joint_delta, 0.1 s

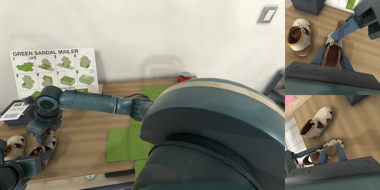R joints 46 32 -43 95 52 -80 19, 559 -143 55, 37 30 -88, 40 -91 -14, 27. L joints 82 15 -111 92 -150 33 -113, 521 -96 29, 52 -56 -64, -74 -67 -1, 47. Torso joints 355. Base. Head -60 38. Camera 72 -75 496, 40 -68 -61, -86 -50 0

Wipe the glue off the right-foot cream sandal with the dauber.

R501498500486507503490473 L499497497494504496498490 B500500500 E500500
